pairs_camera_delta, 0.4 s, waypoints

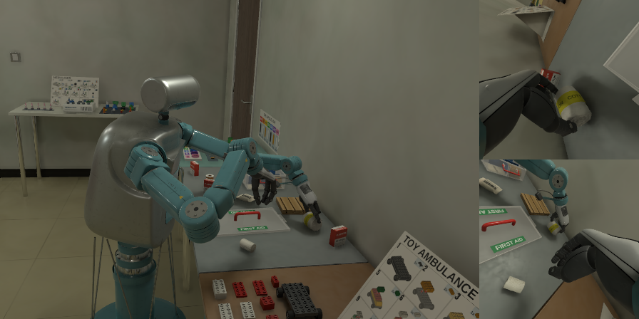R 75 138 1280, -7 95 30, 82 -12 56, 8, tips 15 35 124, 21 58 126, 4 59 125. L 293 225 1517, 32 85 41, -34 -30 89, 46, tips 15 -5 125, 15 -88 125, 6 -43 74. Base. Camera 1482, 7 -95 -30

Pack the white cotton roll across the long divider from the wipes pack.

R: grip=-1 thumb thumb_x=+0 thumb_y=+0 thumb_z=+0 index index_x=+0 index_y=+0 index_z=+0 middle middle_x=+0 middle_y=+0 middle_z=+0 | L: position x=-1 y=-10 z=+1 rotation rx=+0.1 ry=-0.7 rz=-0.2 grip=-7 thumb thumb_x=+0 thumb_y=-5 thumb_z=+0 index index_x=+0 index_y=+4 index_z=+0 middle middle_x=+0 middle_y=+0 middle_z=-4 | base forward=+0 left=+0 turn_left=+0.0
